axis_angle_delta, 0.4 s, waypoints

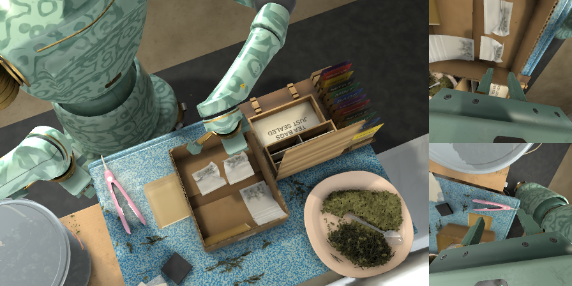R 394 -252 214, -6 0 -100, -100 -8 6, 72. L 557 74 119, 9 16 -98, -91 42 -1, 32. Base. Camera 795 -219 1147, -25 23 -94, 72 69 -2

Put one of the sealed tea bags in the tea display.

right position: 0.0 0.0 0.0; rotation: 0.16 -0.41 -0.90 0.1
left position: 0.3 -2.5 -1.0; rotation: -0.83 0.55 -0.07 0.8
base: 0.0 0.0 0.1
